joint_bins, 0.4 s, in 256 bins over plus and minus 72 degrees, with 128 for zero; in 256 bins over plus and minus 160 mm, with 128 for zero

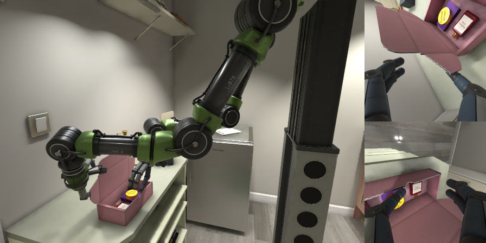R joints -42 19 74 -10 -87 -46, 493 188 109, 16 59 -79, -9 81 58, 82, tips 0 -49 146, 12 50 146, -12 50 147. L joints 23 23 72 16 -95 -84, 628 295 173, 37 -74 -57, -28 50 -82, 84, tips 0 51 146, 12 -50 147, -12 -50 147. Torso joints 801. Base. Camera 106 833 540, 29 -93 -23, -95 -30 0

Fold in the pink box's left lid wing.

128 128 128 128 128 128 213 128 127 127 128 128 128 128 128 128 127 119 140 134 122 146 170 128 128 128 128 128 128 128 128 128 128 128 128 128
